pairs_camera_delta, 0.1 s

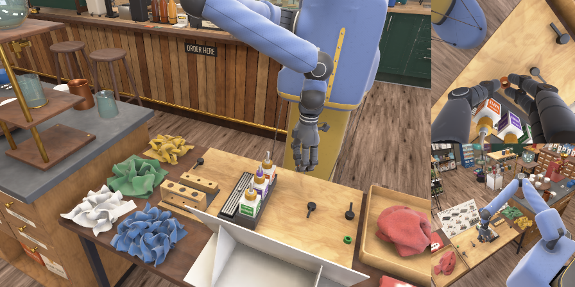R 307 75 1081, 1 84 55, 22 53 -82, 10, tips 0 -17 176, 15 18 178, -15 14 178. Base. Camera 803, -1 -83 -56

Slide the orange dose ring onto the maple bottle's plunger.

position x=-48 y=-38 z=-19 rotation rx=+0.3 ry=+0.0 rz=+0.1 grip=-10 thumb thumb_x=+0 thumb_y=+8 thumb_z=-3 index index_x=+0 index_y=-8 index_z=-3 middle middle_x=+0 middle_y=-5 middle_z=-2 | base forward=+0 left=+0 turn_left=+0.0
